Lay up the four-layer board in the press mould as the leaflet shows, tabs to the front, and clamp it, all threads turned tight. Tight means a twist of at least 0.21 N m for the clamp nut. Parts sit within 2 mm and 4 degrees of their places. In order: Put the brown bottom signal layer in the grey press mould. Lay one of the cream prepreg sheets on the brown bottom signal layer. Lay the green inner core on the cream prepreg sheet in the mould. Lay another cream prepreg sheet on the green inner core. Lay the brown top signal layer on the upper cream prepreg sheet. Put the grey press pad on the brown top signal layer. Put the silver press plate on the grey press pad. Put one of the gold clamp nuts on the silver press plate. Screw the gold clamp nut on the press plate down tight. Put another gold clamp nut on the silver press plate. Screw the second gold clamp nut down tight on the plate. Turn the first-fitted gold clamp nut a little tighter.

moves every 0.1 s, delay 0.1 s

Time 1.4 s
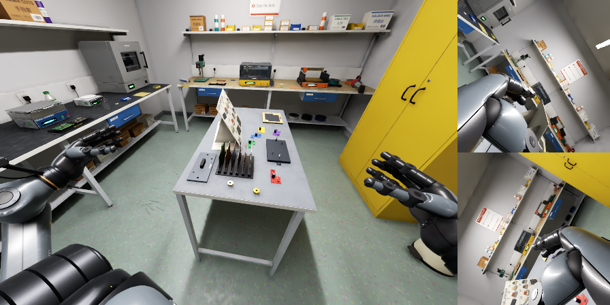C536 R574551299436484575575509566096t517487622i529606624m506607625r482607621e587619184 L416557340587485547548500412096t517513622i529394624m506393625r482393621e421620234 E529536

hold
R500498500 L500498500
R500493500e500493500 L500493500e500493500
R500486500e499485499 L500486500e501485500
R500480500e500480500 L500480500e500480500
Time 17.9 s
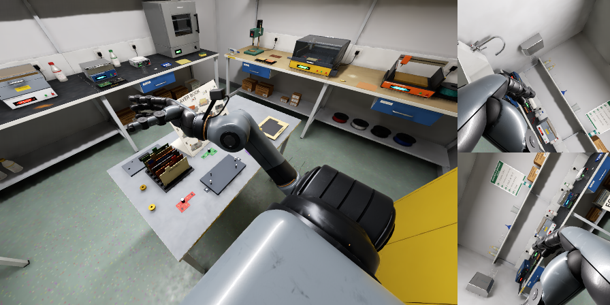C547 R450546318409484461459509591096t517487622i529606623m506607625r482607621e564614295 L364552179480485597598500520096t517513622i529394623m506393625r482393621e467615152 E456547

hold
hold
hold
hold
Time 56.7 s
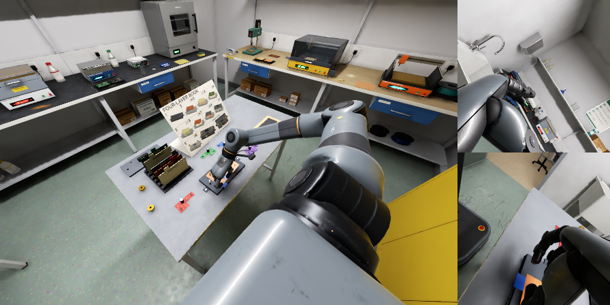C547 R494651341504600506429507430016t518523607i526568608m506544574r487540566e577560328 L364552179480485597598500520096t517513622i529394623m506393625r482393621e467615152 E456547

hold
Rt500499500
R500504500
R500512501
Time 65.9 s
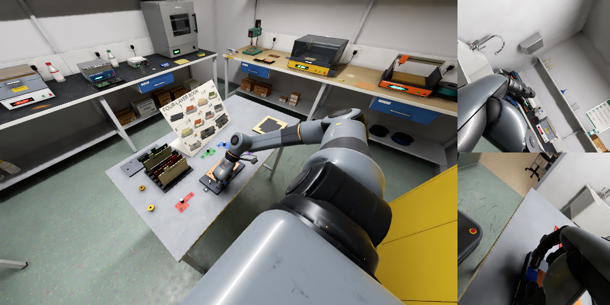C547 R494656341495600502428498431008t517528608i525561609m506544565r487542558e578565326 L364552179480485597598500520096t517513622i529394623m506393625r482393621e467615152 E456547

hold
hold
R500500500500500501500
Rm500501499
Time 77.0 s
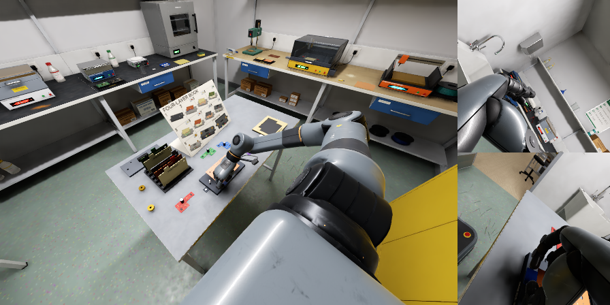C547 R494656341490600499427492432008t518528608i525560609m506543570r487541562e579566326 L364552179480485597598500520096t517513622i529394623m506393625r482393621e467615152 E456547

R500500500500500500500
hold
hold
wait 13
R500500500499500501500
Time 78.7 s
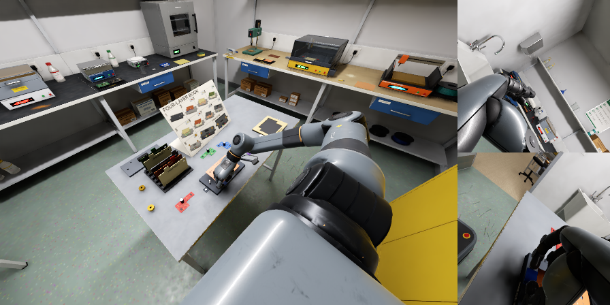C547 R494656341490599499427492432008t517528608i525561609m506543570r487541562e579566326 L364552179480485597598500520096t517513622i529394623m506393625r482393621e467615152 E456547

hold
hold
hold
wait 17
R500500500499500501500
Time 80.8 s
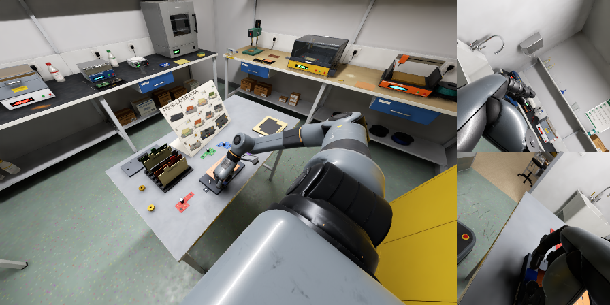C547 R494656341489599498427490432008t517528608i525561609m506543570r487541562e579566325 L364552179480485597598500520096t517513622i529394623m506393625r482393621e467615152 E456547

hold
R501500500
hold
hold
hold
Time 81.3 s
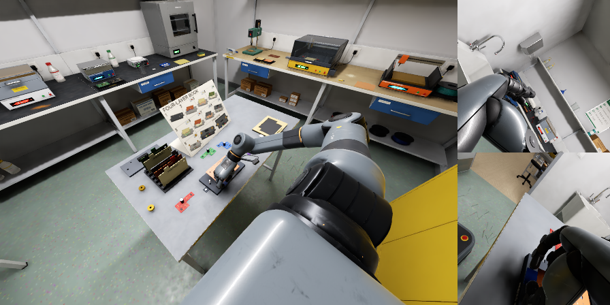C547 R494656341488599497427489432008t517528608i525561609m506543570r487541562e579567325 L364552179480485597598500520096t517513622i529394623m506393625r482393621e467615152 E456547

hold
Ri500496498
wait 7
R500500500499500499500
R499500500499500497500
R499500500499500497500
R499500501499500497500
R499501501499500497500
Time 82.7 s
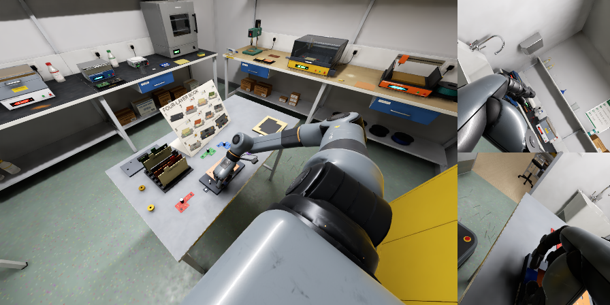C547 R494656341492600495427490432008t517528608i525561609m506543570r487541562e578567326 L364552179480485597598500520096t517513622i529394623m506393625r482393621e467615152 E456547

R499501500499500497500
R499501500499500496500
R499500500499500496500
R499500500500500497500
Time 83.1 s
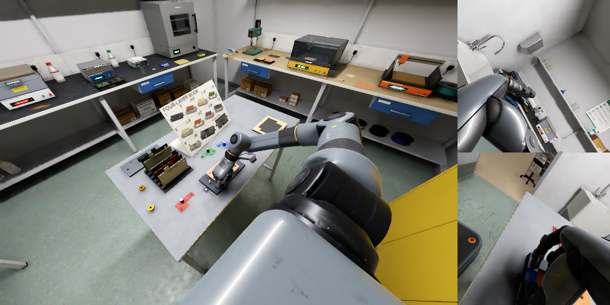C547 R493657341497600493426493433008t518528608i525561609m506543570r487541562e576568328 L364552179480485597598500520096t517513622i529394623m506393625r482393621e467615152 E456547

R499500500500501497500
R499500500499501497500
R499501501499500497500
R499501501499500497500
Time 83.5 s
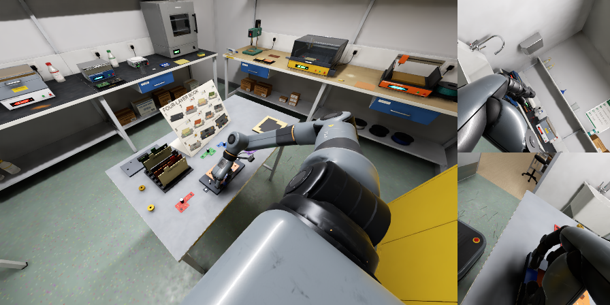C547 R493657341502600492426496433008t518528608i525561609m506543570r487541562e574568329 L364552179480485597598500520096t517513622i529394623m506393625r482393621e467615152 E456547

R499500501499500497500
hold
R499500500500500499500
hold
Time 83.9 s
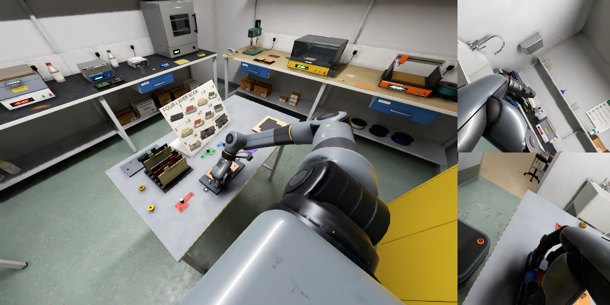C547 R493657341505599491426498433008t518528608i525561609m506543570r487541562e573568329 L364552179480485597598500520096t517513622i529394623m506393625r482393621e467615152 E456547

hold
R500503501
R500506501
R499507500
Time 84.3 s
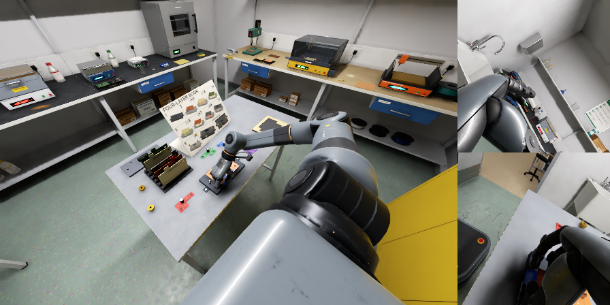C547 R493658341506599491426498433008t518528608i525561609m506543570r487541562e572569329 L364552179480485597598500520096t517513622i529394623m506393625r482393621e467615152 E456547

R499506500
R500504501
hold
R499500500
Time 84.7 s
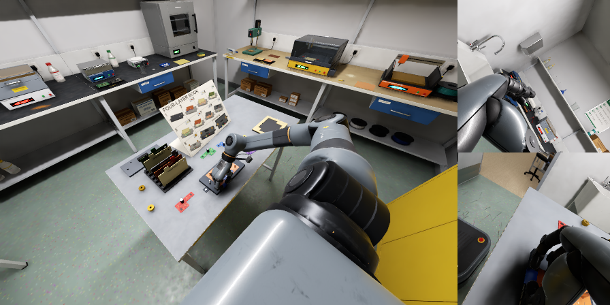C547 R493660341506599491426498433008t518528608i525561609m506543570r487541562e572570329 L364552179480485597598500520096t517513622i529394623m506393625r482393621e467615152 E456547

hold
Rt500502499i500497499
Rt500501500i500499500
Rt500499500i500501500
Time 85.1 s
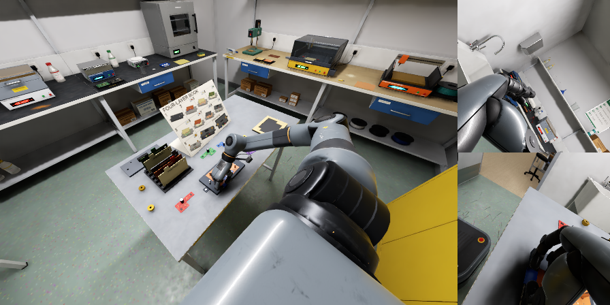C547 R493660341506599491426498433008t518528608i525561609m506543570r487541562e572570329 L364552179480485597598500520096t517513622i529394623m506393625r482393621e467615152 E456547

Rt500498500i500502500
Rt499497500i500503500
Rt499497500i500503500
Rt499494501i500507500m500500501r500500501
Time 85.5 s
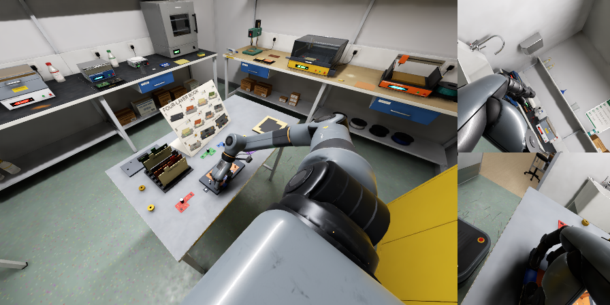C547 R493660341506599491426498433012t517525608i525563609m506543570r487541562e572570329 L364552179480485597598500520096t517513622i529394623m506393625r482393621e467615152 E456547

Rt500492500i501509500m500500502r500500502
Rt500496499m500500503r500500503
Rm500500503r500500503
hold
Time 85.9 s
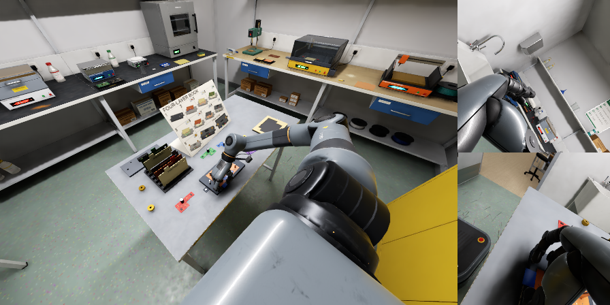C547 R493660341506599491426498433021t517520608i526572609m506543574r487540565e572570329 L364552179480485597598500520096t517513622i529394623m506393625r482393621e467615152 E456547

Rt500501500
Rm500500501r500500501
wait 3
R500498500
R501490500
R501481499
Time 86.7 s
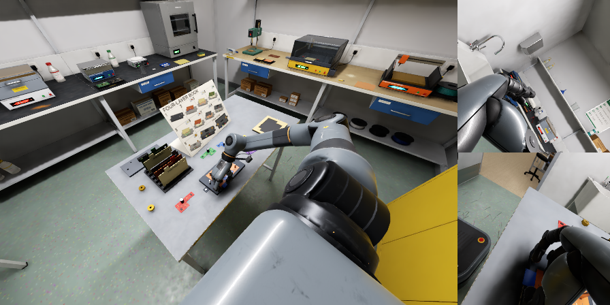C547 R493658341506599491426498433021t517520608i526572609m506543575r487540567e573569329 L364552179480485597598500520096t517513622i529394623m506393625r482393621e467615152 E456547

R502477499
R502476498 L500500500
R501477499
R501480500
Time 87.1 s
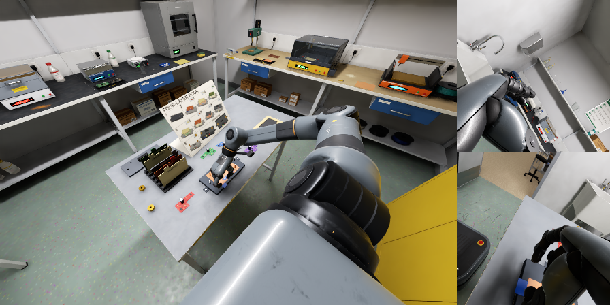C547 R494648340506599491426498433021t517520608i526572609m506543575r487540567e575562329 L364552179480485597598500520096t517513622i529394623m506393625r482393621e467615152 E456547

R500488500
hold
R500500500
hold
hold
